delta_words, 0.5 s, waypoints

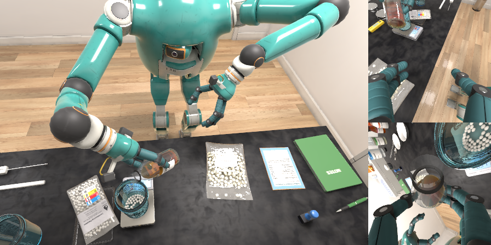R -46 513 240, 68 73 0, -69 65 31, 46, tips 0 -32 145, 12 30 146, -12 31 147. L 80 527 441, -60 73 -32, -47 0 88, 88, tips 0 53 146, 12 -52 147, -12 -52 147. Camera 683, 5 80 60, 100 -6 0

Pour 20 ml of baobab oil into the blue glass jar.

R right 1 up 2 near 1 tipaway 4 tipright 4 close 15t500517495i500486496m500484496 L right 0 open 1t500500500i500500500m500500500
